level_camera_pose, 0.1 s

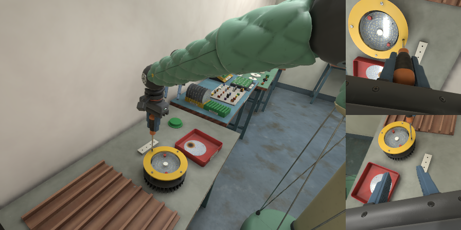R 32 393 792, -9 70 -70, -99 0 13, 50. L -39 434 590, 1 100 0, -79 1 62, 27. Base. Camera 658, 5 53 84, 100 -9 0
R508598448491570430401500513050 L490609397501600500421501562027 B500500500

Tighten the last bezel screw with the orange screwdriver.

L490609397500600500437500578000
